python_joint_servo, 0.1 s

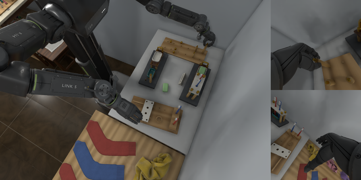R joints -30 128 2 125 46 -28 89, 470 -320 336, 0 0 -100, 100 0 0, 81, tips 13 -10 103, 18 89 104, 3 90 105, -11 90 102, -24 88 86. L joints 45 18 -12 32 14 -41 13, 667 376 104, 0 0 -100, -95 -31 0, 9, tips 13 -28 105, 20 -50 105, 5 -49 105, -8 -34 51, -17 -33 46. Torso joints 923. Base. Camera 613 -443 978, -25 32 -92, 88 46 -8
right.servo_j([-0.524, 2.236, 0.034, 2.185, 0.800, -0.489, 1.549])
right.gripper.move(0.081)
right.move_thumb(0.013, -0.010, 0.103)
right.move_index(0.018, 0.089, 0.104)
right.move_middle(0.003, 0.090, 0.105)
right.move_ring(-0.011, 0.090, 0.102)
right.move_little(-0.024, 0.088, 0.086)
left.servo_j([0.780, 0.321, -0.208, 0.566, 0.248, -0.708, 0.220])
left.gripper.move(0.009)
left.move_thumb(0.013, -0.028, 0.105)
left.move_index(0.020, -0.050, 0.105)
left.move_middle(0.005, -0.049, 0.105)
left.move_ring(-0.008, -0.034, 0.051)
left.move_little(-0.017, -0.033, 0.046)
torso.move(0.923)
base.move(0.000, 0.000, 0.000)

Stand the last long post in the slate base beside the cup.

left.servo_j([0.777, 0.323, -0.207, 0.575, 0.248, -0.714, 0.221])
left.gripper.move(0.000)
left.move_thumb(0.014, -0.037, 0.101)
left.move_index(0.019, -0.046, 0.104)
left.move_middle(0.005, -0.045, 0.104)
left.move_ring(-0.008, -0.034, 0.050)
left.move_little(-0.017, -0.033, 0.045)
